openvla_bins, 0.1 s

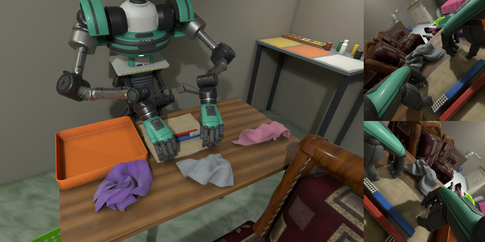R -52 108 772, 6 82 57, 62 42 -66, 29, tips 15 25 124, 21 69 125, 4 69 125, -12 70 122, -27 72 109. L 83 72 827, -8 84 53, -18 -54 82, 31, tips 15 -24 124, 21 -70 126, 4 -69 125, -12 -70 121, -28 -72 109. Base. Camera 541, 1 -83 -56

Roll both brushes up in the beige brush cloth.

128 129 129 128 128 128 78 128 128 128 128 128 128 128 128 128 128 128 128 128 128 128 128 128 129 128 128 128 80 128 128 128 128 128 128 128 128 128 128 128 128 128 128 128 128 128 128
